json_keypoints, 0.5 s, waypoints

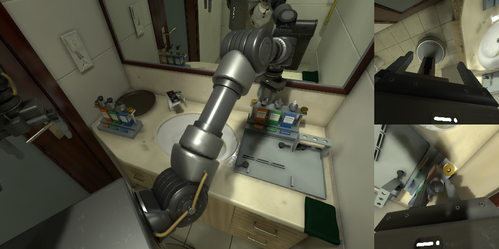R 274 -829 168, 0 1 -100, 100 -7 0, 41. L 386 -23 343, 0 0 -100, 0 -100 0, 110. Base. Camera -101 -212 690, 62 -33 -71, -54 -84 -9
{"right": {"points": [273.8, -829.4, 287.6, 243.5, -826.5, 167.6, 304.3, -830.9, 167.6]}, "left": {"points": [386.3, -22.8, 462.8, 386.3, -87.7, 342.8, 386.3, 42.3, 342.9]}, "base": [0.0, 0.0, 0.000]}

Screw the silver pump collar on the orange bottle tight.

{"right": {"points": [274.0, -828.9, 288.0, 251.2, -820.8, 168.1, 296.7, -835.8, 168.0]}, "left": {"points": [386.5, -22.6, 462.8, 386.5, -87.6, 342.8, 386.5, 42.4, 342.8]}}
